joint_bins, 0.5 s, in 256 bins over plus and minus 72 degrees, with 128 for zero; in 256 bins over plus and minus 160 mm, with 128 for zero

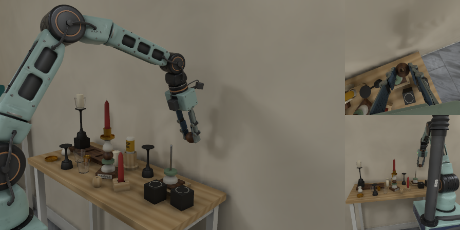R joints -7 27 -19 85 12 49 -9, 655 -72 213, 35 -5 -93, -10 -99 1, 41. Torso joints 245. Base. Camera -158 -708 517, 73 65 -22, 67 -74 3

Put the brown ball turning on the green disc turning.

119 116 130 141 123 125 131 58 128 128 128 128
